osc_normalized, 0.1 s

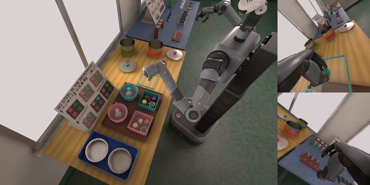R 468 -419 236, 24 8 -97, 91 34 25, 26, tips 17 17 123, 26 76 125, 6 43 74, -13 41 66. L 409 370 152, 2 -1 -100, -79 61 -2, 17, tips 17 -28 123, 25 -62 126, 6 -60 124, -14 -43 57. Base. Camera -39 942 1026, 39 -40 -83, -73 -69 -1

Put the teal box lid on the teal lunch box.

[0.000, 0.000, 0.000, 0.000, 0.000, 0.000, 0.46, 0.000, 0.000, 0.000, 0.000, 0.000, 0.000, 0.000, 0.000, 0.000, 0.000, 0.000, 0.000, -0.072, 0.119, 0.005, 0.000, 0.000, 0.000, 0.96, 0.000, 0.000, 0.000, 0.000, 0.000, 0.000, 0.000, 0.000, 0.000, 0.000, 0.000, 0.000, 0.000, 0.000, 0.000]
